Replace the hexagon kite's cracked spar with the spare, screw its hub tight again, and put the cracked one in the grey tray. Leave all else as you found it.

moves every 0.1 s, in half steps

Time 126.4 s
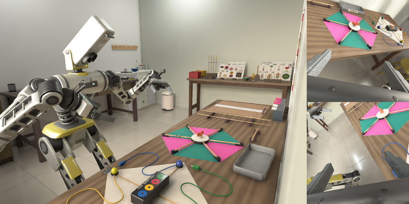C514 R457551430555549567562530428110e367565393 L519558551530548417411482458110e448578612

hold
R500496500 L500496500
R500482500e500482500 L500482500e500482500
R500466500e500464500 L500466500e500464500
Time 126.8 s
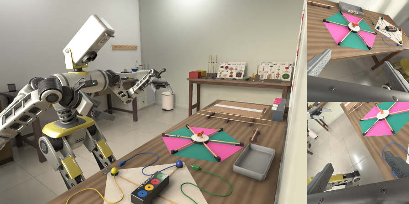C514 R457548430555549568562530428110e368564393 L519555551530547417411482458110e449576612

R500452500e502454499 L500452500e503454501
R500450500e504454498 L500450500e505454502
R500452500e502456499 L500452500e503456501
R500456500e500458500 L500458500e500458500
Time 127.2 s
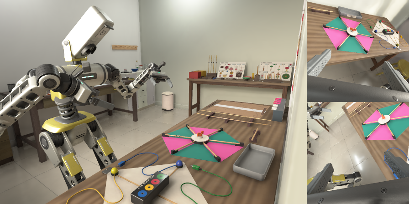C514 R457538430555549567562530428110e368554392 L519545551530548417411482458110e449567612

R500458500e500460500 L500458500e500458500
R500464500e498462501 L500464500e497460499
R500476500e493466504 L500474500e492466498
R500490500
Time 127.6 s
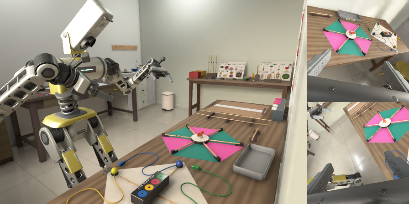C514 R457531430555549568562530428110e368546393 L519538551530547417411482457110e449558612

hold
hold
hold
hold
B500500501
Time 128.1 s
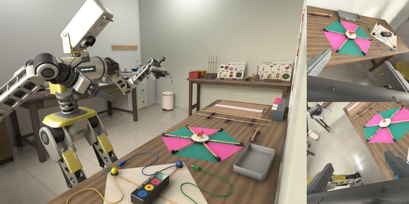C514 R457531430555549568562530428110e367545393 L519539551530548417411482457110e448558612

B501500508
B501500518
B502500530
R501500502 L499500503 B503500542
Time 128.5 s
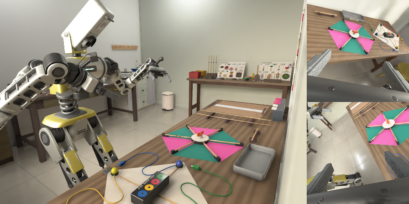C514 R461531433552549570566530431110e374545391 L517538557534548419414482453110e444558614

B504500552
R501500502 B504500560
B505500567
R501498502 L499500503 B505501573
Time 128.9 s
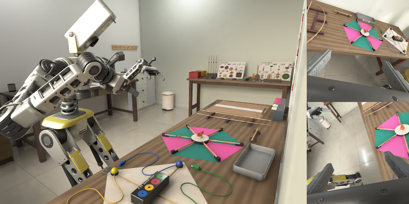C514 R478531447536549579578530445110e397545389 L507538580550547427425482437110e427558620

B505501577
R501500502 B505501579
B506500579
B506500577
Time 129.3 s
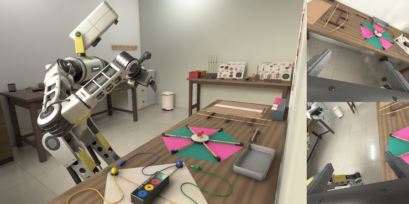C514 R494531468517549585589530465110e428545392 L491538604565547441442482421110e403558624

B505500574
B504500568
B504500561
R499500498 B504500553
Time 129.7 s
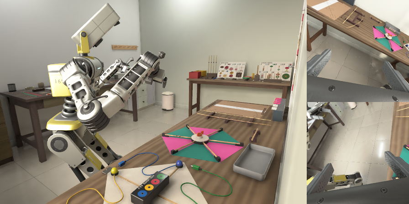C514 R502531487499549587594530484110e455545400 L473538620576547455458482411110e382558622

L502500499 B503500544
B502500534
R499500498 B502500522
R501500497 L502500499 B501500510
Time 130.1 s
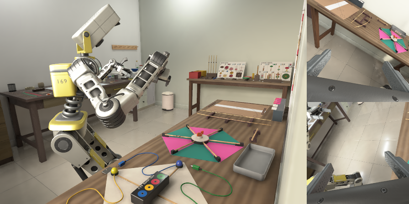C514 R505531496492549587595530492110e467545407 L464538626579547462467482407110e371558620

R501500497 L504500498 B505500502
B515500499
B528500499
B540500500
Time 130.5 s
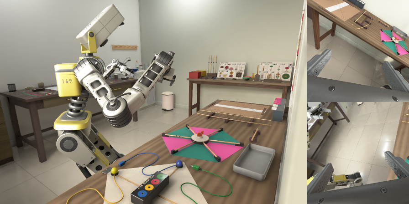C514 R513531498492549587595530492110e473545408 L472538627579547462467482407110e377558621

B550500501
B557501501
B562501500
B565500500
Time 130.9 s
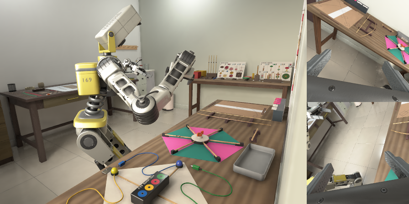C514 R537531503492549587595530492110e496545413 L496538633579547462467482407110e400558626

B565499500
B562500501
B557500501
B550500500
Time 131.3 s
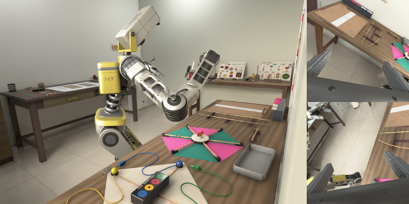C514 R563531509491549587595530492110e523545419 L522539639579548462467482407110e426558632

B540500500
B529500500
B516500500
B505500499
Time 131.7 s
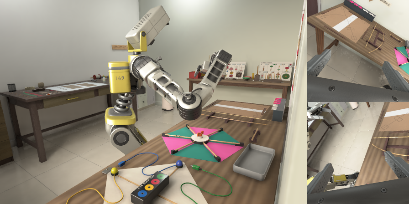C514 R574531511491549587595530492110e536545422 L533539641579548462467482407110e440558635

B500500493
B500500484
B502500475
L502500499 B503500466
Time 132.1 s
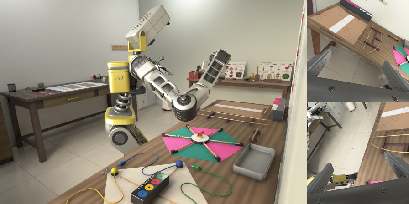C514 R573531506496549587595530487110e532545419 L539538637577548458462482409110e444558636

R499500498 L502500499 B504500457
B504500449
B504500442
B505500435
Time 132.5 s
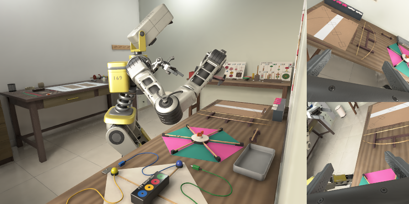C514 R570531490510549586591530472110e516545411 L557538625570548446448482417110e462558639

L501500497 B505500430
R502500499 B505499425
R499500498 B505499422
B506500420
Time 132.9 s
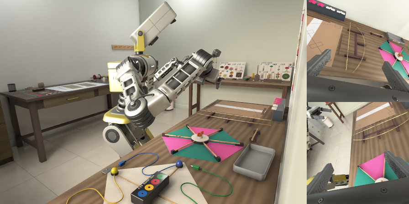C514 R561531468530549582583530452110e492545404 L580538602556548432430482431110e489558638

B506500418
B506500418
B505499419
B505499421
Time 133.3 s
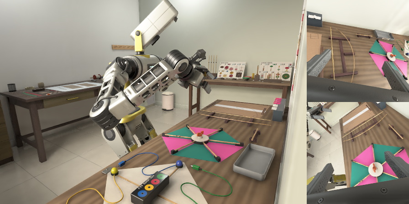C514 R546531448549549572569530434110e464545403 L597539574537548420416482450110e519558631

B505499424
B505500428
B505500433
B504500439
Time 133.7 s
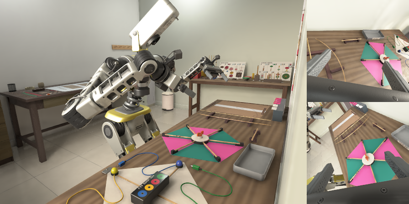C514 R530531434563549560553530421110e439545408 L607539546520548414407482469110e542558618

B504500446
L499500503 B503500454
R503500501 B503500462
B502500471
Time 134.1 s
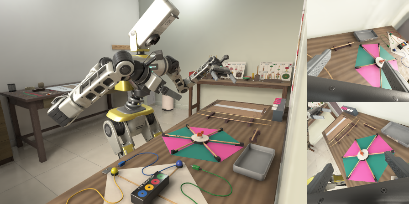C514 R520531428570549552543530415110e424545413 L609539530509548413404482480110e556558607

B501500480
L501500502 B501500489
R501500502
L501500502
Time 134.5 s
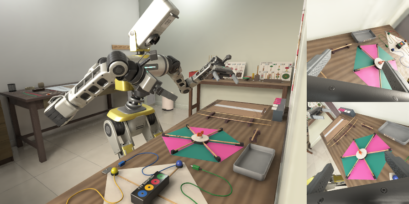C514 R517531426571549550540530413110e420545415 L610539525506548412403482484110e559558603

hold
hold
hold
R505506504499504503500 L497508495502502499500
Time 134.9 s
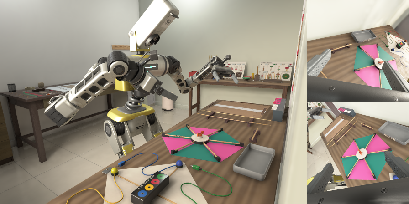C514 R517531426572549549539530413110e420545415 L610539525506548412403482484110e559558604

R510514510499508507496 L492518489504506498495
R520524516500512513500 L485532481507512496500
R527534522500516518496 L481544474510518493494
R534542530499520523500 L477560465511522492500
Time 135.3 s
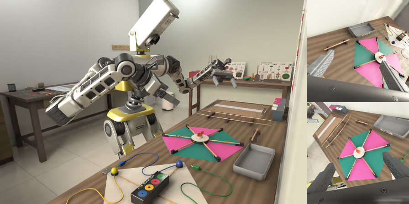C514 R521536430571556544529533410102e422545414 L607545521500552414401485491099e559558603

R534546534498524526496 L470570457513526491494
R537546535498526526500 L468576453515528490500
R537546535500526525496 L468576453517530489494
R537548535501524527500 L469578455517528489500
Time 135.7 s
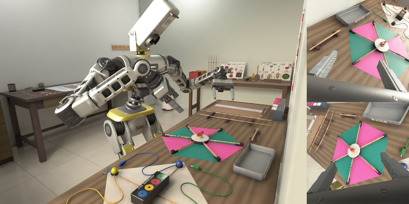C514 R529546437565569530506535407094e431545412 L600561512487561422401493511087e562557602

R534548534499524528496 L469578455518528491494
R534548534498526526500 L469578455518528491500
R535546536498526526496 L470576457517528489495
R535546536501526527500 L470576457515528490500
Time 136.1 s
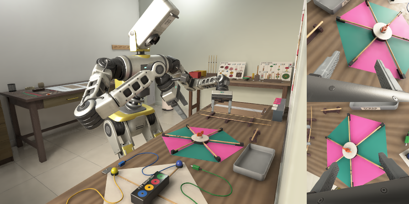C514 R537558446553583517479533408086e448547411 L593580501476573436406498533076e571553599

R534546534501524527496 L473572458515528490496
R534548534499524528500 L477562465513524491500
R533546537498526526496 L482550471510518493500
R531544538500526525500 L486536478507514496500
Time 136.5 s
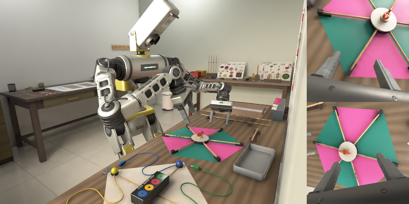C514 R545568453538592508456526414078e466549415 L588593493471580447413500549072e578555591

R533544537500524525496 L490522485505508497500
R533546537499524528500e574490529 L494510494
R531546538499524528496e571482528
R531544538500524525500e568476530 L500500500500500500500
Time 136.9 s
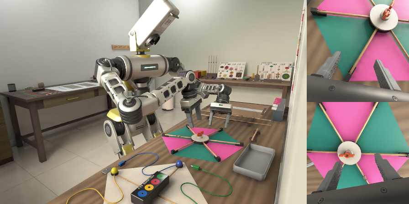C514 R551577460522598503439516422070e482547421 L587595492470581449414500551072e579556588

R531542538500524525500e564480536
R529538534499522523500e558488541
R525534530500520521496e550492539
R518524522499514514500e537492530
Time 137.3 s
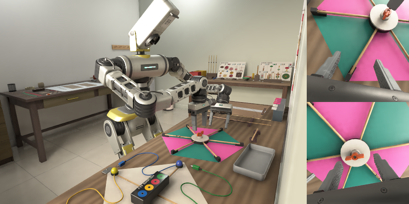C514 R558586468503600500424502435066e495544429 L587595492470581450414500551072e579556588

R512516514500510509500
R506508508
hold
hold
hold
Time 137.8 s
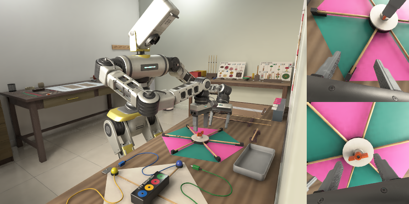C514 R559587470500600500422500437066e498544432 L587595492470581450414500551072e579556588

R498510501 L500510500
R498520501500498500500 L499520503
R497526499 L499530503
R500528500 L498534501
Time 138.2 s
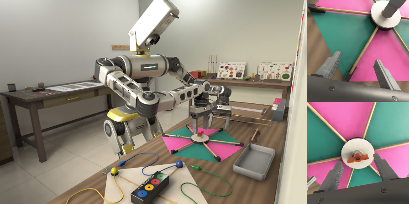C514 R558591470500600500423500436066e497545432 L587598492470581449414500551072e578557588

R500526500 L500530500
R500520500500498500472 L500522500
R500512500 L500516500
L499522503
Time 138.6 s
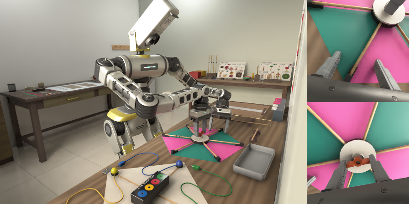C514 R558595470500600500423500436047e496547433 L587602492470581449414500551072e577558587

L499524503
hold
hold
hold
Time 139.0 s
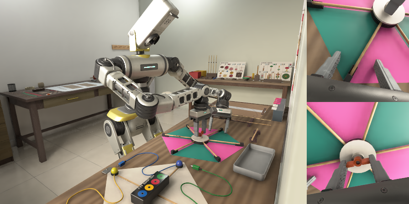C514 R558595470500600500423500436047e497547433 L587602492470580448414500551072e577559588

hold
R500504500498484501500
R500504500498462501500
R500504500498438501500
